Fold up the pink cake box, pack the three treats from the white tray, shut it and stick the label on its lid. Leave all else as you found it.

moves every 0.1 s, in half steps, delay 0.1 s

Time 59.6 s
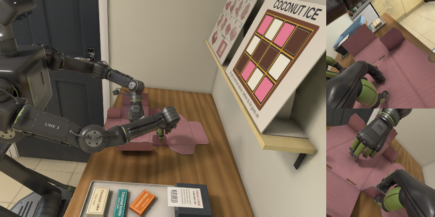C531 R516667452504600500489500599001t515537624i524553625m506552625r490540566l478540559e456626393 L481675476501600500487500599025t516473623i524434625m506431625r490460565l478460558e423627547

R498498500500500498500t504532485i497487493m498485491l501500497
R492494499502502484500t504530486m498484491r500500497
R482488496504502468500t504529486i497488495r500500497l501501498
R475486493505500460500m498484491l500500498
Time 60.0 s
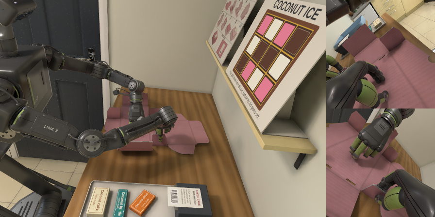C531 R516667452512599501490500599000t515540624i525552624m507552625r490540562l479540556e455628390 L481675476501600500487500599025t516473623i524434625m506431625r490460565l478460558e423627547

R469486494504500452500r500500497l500500498
R464488495505500446500l500500498
R460490495507500442500r500501497l500501498
R460496495507500442500
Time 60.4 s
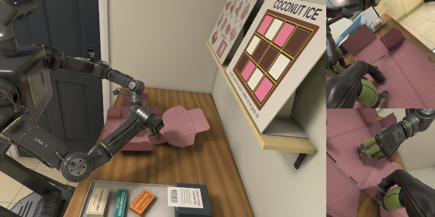C531 R511664451547588504490501599000t514540624i523552625m506552626r490540559l479540553e447640375 L481675476501600500487500599025t516473623i524434625m506431625r490460565l478460558e423627547

R460502495507500442500
R462508495505500446500m499483490r499501499l500501499
R462514495503500458500
R464518497503500474500
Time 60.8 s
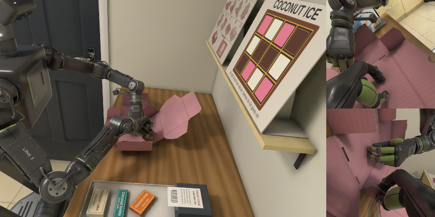C531 R504664450578562508489500599000t514540624i523552625m506552626r490542557l478541552e434651364 L481675476501600500487500599025t516473623i524434625m506431625r490460565l478460558e423627547

R466522496500500500500r500501499l500500499
R470526496495500526500
R474530497492500545500
R478532497493500552500
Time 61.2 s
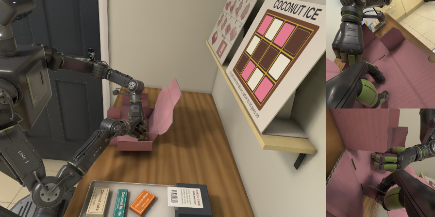C531 R498665450576564509489499599000t512539624i523551624m506551625r490542556l478542551e428654361 L480675476501600500487500599025t516473623i524434625m506431625r490460565l478460558e423627547

R488526497495500538500t508530486i497490495r500501500
hold
R502518496
Rt510530485
